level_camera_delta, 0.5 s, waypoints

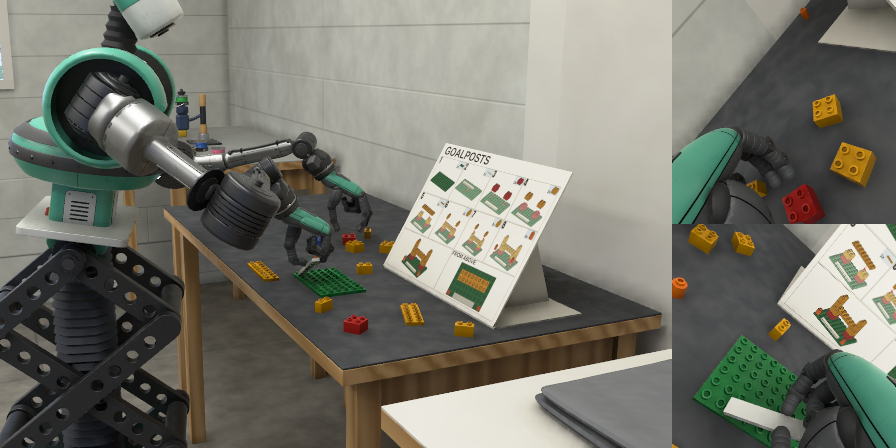R -52 461 1589, 0 100 -1, 92 0 39, 4, tips 18 33 107, 18 59 108, 7 45 62, -11 43 56, -22 42 51. L 30 454 1926, 0 100 0, -100 0 -5, 39, tips 15 -20 124, 24 -74 125, 6 -74 125, -10 -40 67, -21 -39 60. Base. Camera 499, 0 23 97, 100 0 0

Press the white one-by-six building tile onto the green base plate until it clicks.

R502512495500500500496t500505497i501494497r500500500l500500500 L500500500500500500499t500500500i500500500m500501500r500500500l500500500
